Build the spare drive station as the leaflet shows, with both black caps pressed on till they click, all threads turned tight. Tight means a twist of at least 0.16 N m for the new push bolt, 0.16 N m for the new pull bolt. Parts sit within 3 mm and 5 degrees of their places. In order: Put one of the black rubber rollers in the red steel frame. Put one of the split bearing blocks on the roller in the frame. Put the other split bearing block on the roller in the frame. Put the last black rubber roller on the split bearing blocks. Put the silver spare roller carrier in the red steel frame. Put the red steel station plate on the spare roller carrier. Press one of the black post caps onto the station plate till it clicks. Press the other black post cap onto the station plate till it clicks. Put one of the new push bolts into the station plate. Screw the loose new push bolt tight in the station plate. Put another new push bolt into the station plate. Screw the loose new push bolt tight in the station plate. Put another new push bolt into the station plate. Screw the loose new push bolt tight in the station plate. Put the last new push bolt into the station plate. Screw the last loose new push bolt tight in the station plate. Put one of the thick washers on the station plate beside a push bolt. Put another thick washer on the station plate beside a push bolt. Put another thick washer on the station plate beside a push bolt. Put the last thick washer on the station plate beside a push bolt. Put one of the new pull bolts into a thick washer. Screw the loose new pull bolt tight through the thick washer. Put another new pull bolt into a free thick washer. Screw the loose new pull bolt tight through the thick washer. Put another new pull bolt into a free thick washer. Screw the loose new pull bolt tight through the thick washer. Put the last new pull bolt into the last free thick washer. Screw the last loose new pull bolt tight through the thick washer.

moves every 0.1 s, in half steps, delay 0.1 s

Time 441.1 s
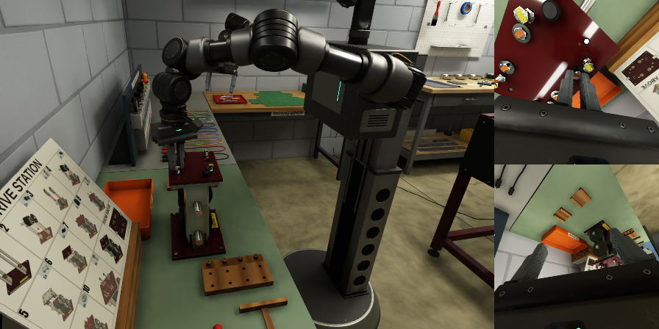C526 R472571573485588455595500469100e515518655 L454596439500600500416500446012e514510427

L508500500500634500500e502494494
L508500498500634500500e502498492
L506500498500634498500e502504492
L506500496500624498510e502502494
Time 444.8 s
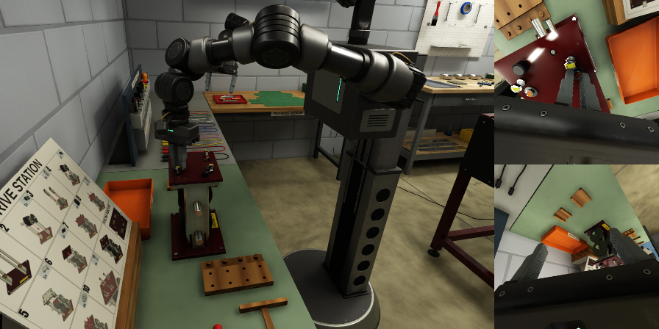C526 R472571573485588455595500469100e515518655 L455596439500600500413500550012e515509425

L502500498500538500500
hold
L500500498500492500500
L498500500500450500500
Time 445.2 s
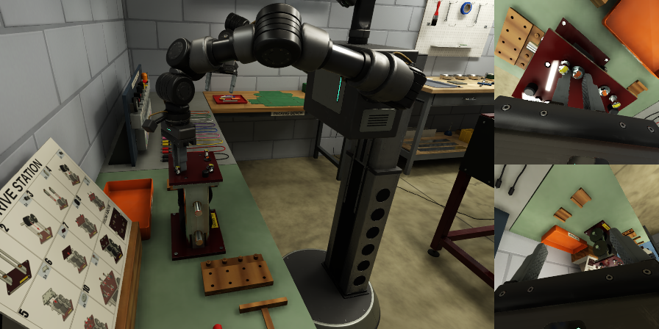C526 R472571573485588455595500469100e515518655 L456596439500600500438500578020e515508425

L496500502500406500500
L494500504500376500500
L494500502500370500500e492518506
L494500500500366500500e494510508
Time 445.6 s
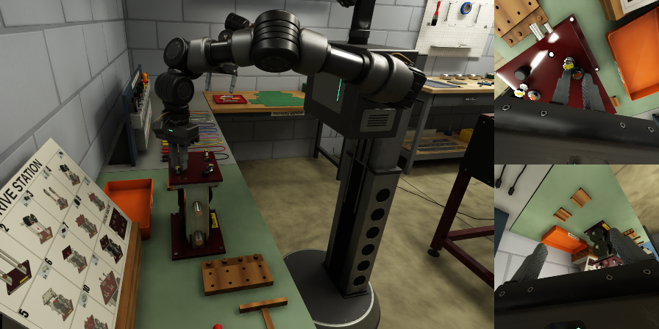C526 R472571573485588455595500469100e515518655 L455596439500600500408500540020e514512425

L494500500500366500500e496502510
L496500498500366500500e496504508
L496500498500368500500e496504508
L496500496500366500500e498500506
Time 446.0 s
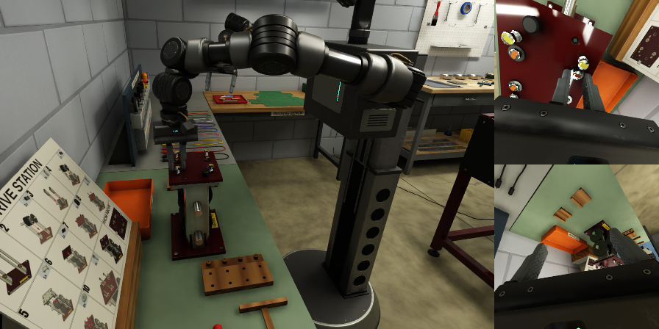C526 R472571573485588455595500469100e515518655 L454596439500600500411500455020e514513426

L496500496500374500500
L498498496500414500500e500498502
L500500498500460500488
hold
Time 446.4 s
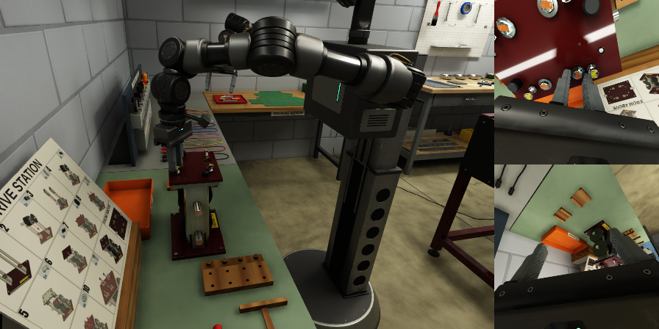C526 R472571573485588455595500469100e515518655 L453596438500600500468500405020e513514427

hold
hold
hold
hold
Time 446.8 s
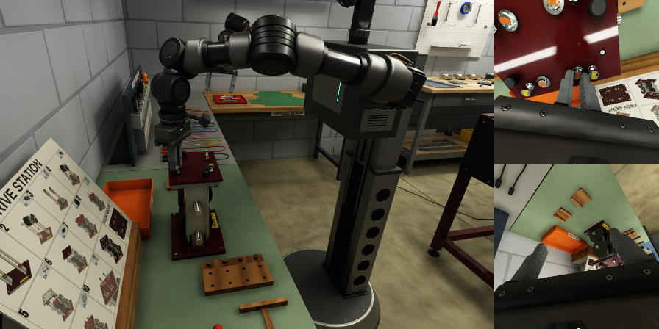C526 R472571573485588455595500469100e515518655 L453596438500600500472500404012e513513427

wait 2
L502500502500548500500
L504500504500596500500
L506500504500630500500
L506500504500632500500
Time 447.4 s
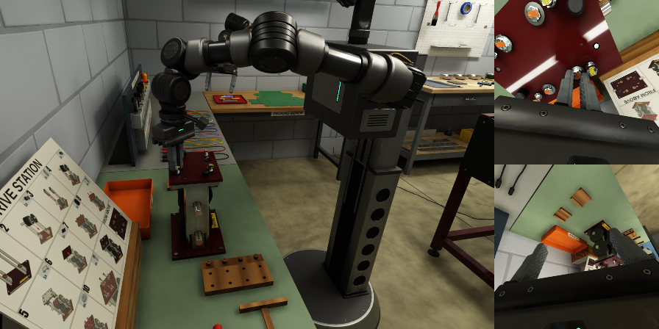C526 R472571573485588455595500469100e515518655 L454596439500600500437500422012e514512427

L506500502500632500500e502490500
L508500502500632498500e502498496
L508500500500634498500e502504492
L508500498500634500500e502498492
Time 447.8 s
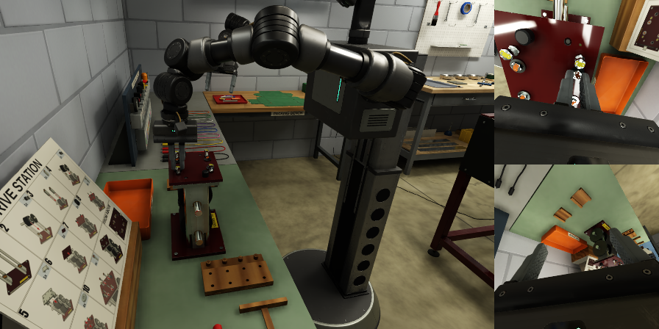C526 R472571573485588455595500469100e515518655 L455596439500600500400500497012e514509427

L506500496500634500500e504496492
L506500496500626500510e504496492
L504500496500586500508
hold
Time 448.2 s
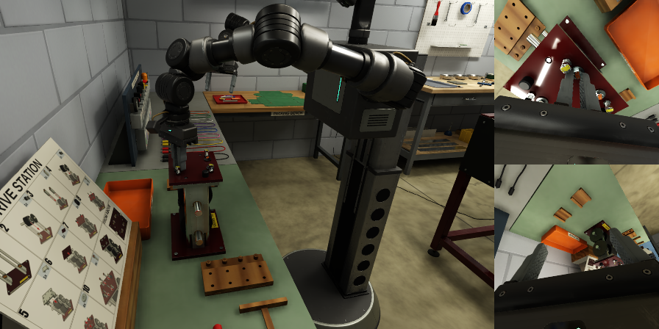C526 R472571573485588455595500469100e515518655 L456596439500600500432500573012e515508425

hold
L500500500500492500500
L498500500500452500500
L496500502500406500500
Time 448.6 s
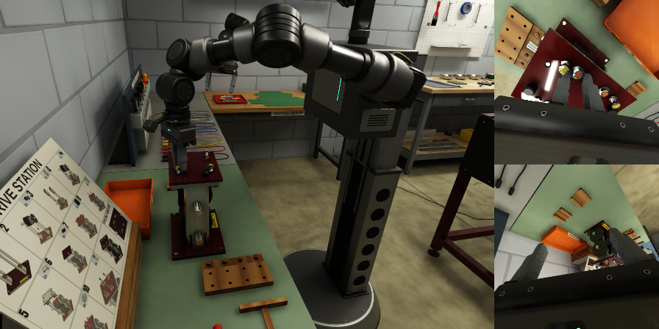C526 R472571573485588455595500469100e515518655 L456596439500600500437500578020e515508425

L494500502500374500500
L494500502500368500500e494520502
L494500502500368500500e496506508
L494498500500368500500
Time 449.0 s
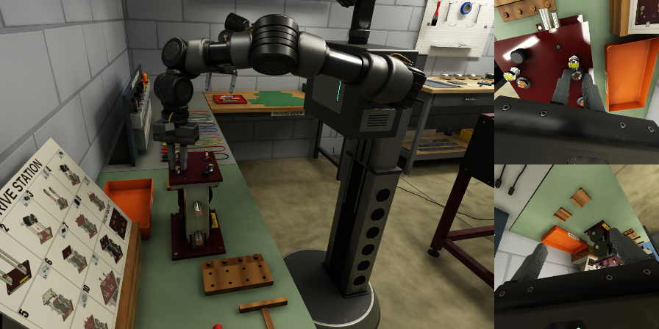C526 R472571573485588455595500469100e515518655 L455596439500600500402500518020e514513425

L494498498500368500500e496504510
L496500496500368500500e496502508
L496500496500368500500e498498506
L496500496500376500500e498502504
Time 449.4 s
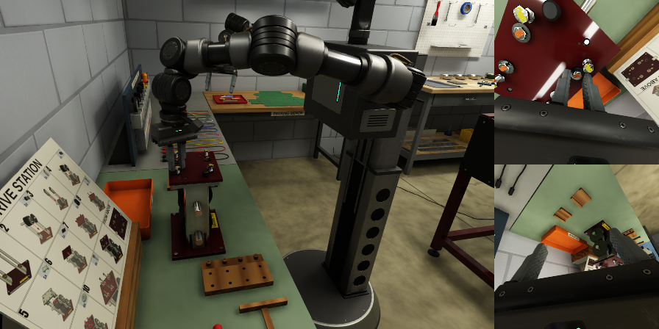C526 R472571573485588455595500469100e515518655 L454596439500600500423500436020e513513426

L498500496500416500500
L500500498500462500488
hold
hold
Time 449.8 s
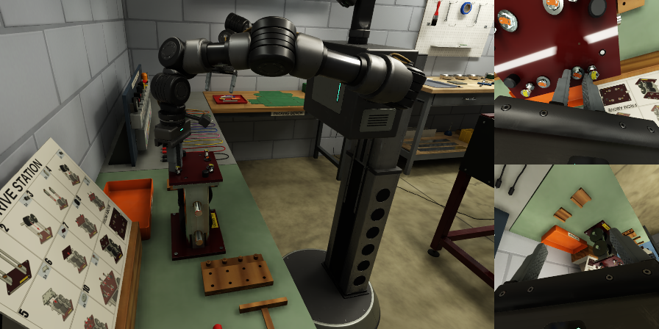C526 R472571573485588455595500469100e515518655 L453596438500600500472500404018e513514427

hold
L500500500500508500500
L502500502500548500500
L502500504500594500500
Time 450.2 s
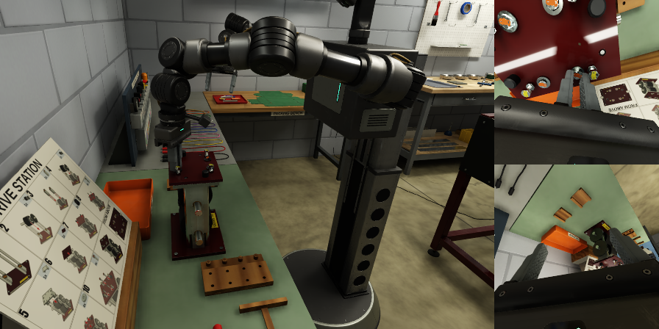C526 R472571573485588455595500469100e515518655 L453596438500600500471500404012e513514426

L504500504500626500500
L506500504500632500500
L506500502500632500500e506484498
L508500502500632500500e504492494
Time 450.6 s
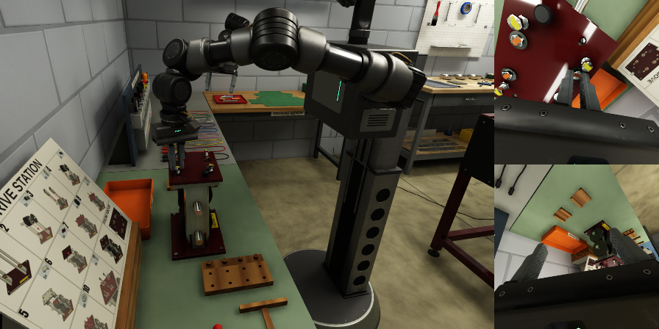C526 R472571573485588455595500469100e515518655 L454596439500600500416500446012e514510427

L508500500500632500500e502500492
L508500498500634500500e502496492
L506500498500634500500e502496494
L506500496500626500510e502498494
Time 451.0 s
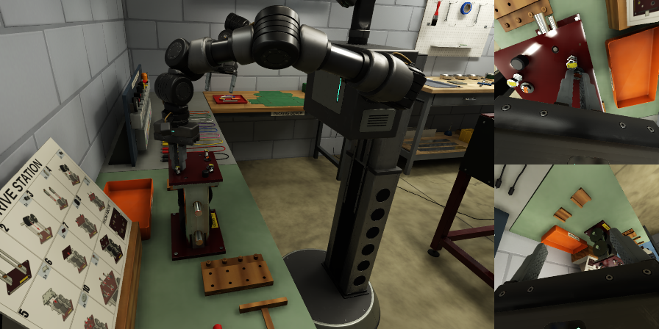C526 R472571573485588455595500469100e515518655 L455596439500600500405500530012e515509426

L504500498500584500508
hold
hold
L500498498500492500500
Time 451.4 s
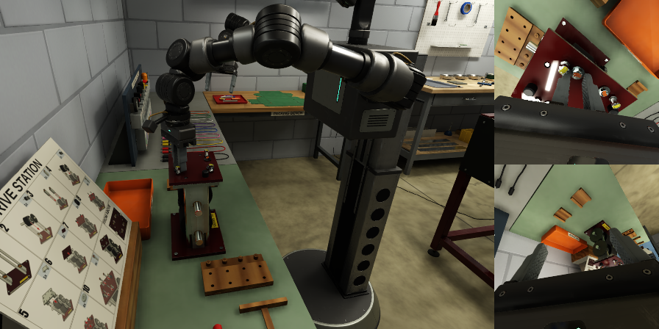C526 R472571573485588455595500469100e515518655 L456596439500600500438500578020e515509425

L498500500500452500500
L496500502500406500500
L494500504500376500500
L494500502500368500500e494518502
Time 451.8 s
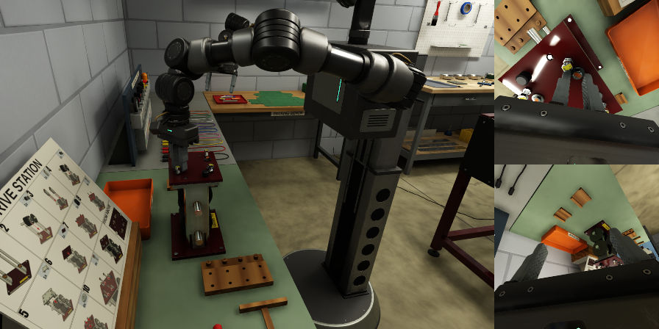C526 R472571573485588455595500469100e515518655 L455596439500600500413500549020e515511425

L494500500500368500500e496508506
L496500500500366500500e496500510
L496500498500366500500e496504508
L494500496500366500500e496504508
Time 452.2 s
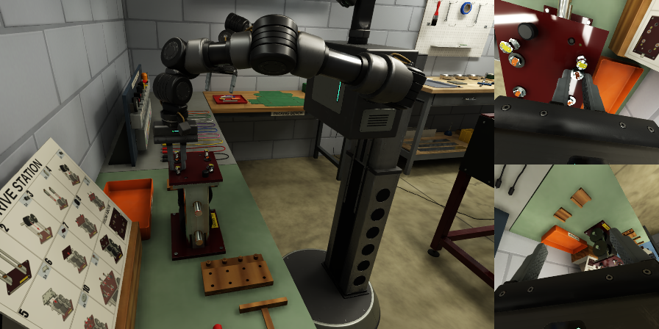C526 R472571573485588455595500469100e515518655 L454596439500600500406500465020e514513425

L494500496500368500500e498504506
L496500496500374500500e498504504
L498500496500414500500
L500500498500462500488
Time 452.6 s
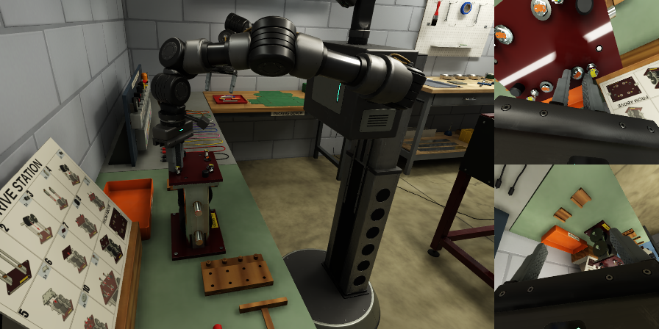C526 R472571573485588455595500469100e515518655 L453596438500600500464500407020e513514427

hold
L500498500500500500500
hold
hold
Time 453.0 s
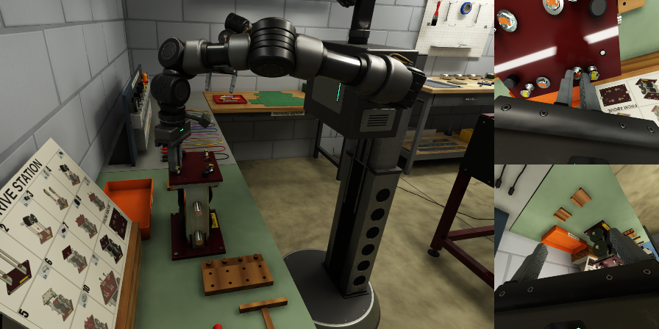C526 R472571573485588455595500469100e515518655 L453596438500600500472500404012e513514427

hold
L500498500500508500500
L502498502500548500500
L504498504500594500500
L504498504500624500500
